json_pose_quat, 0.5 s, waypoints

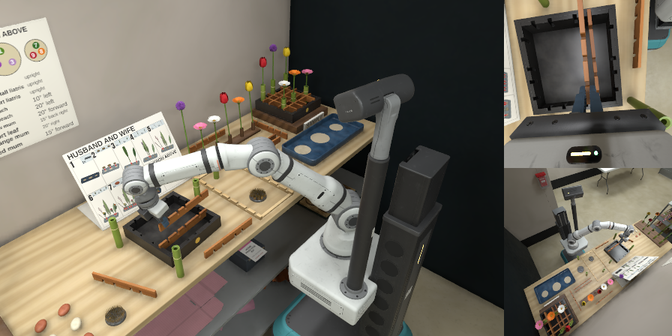R 467 473 113, 2 -29 -96, -100 -5 -1, 7. Base. Camera -424 988 1034, 56 -59 -58, -74 -67 -2
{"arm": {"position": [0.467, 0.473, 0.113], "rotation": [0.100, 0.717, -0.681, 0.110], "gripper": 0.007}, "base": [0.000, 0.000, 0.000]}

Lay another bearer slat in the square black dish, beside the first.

{"arm": {"position": [0.475, 0.503, 0.088], "rotation": [0.098, 0.730, -0.667, 0.111], "gripper": 0.000}}
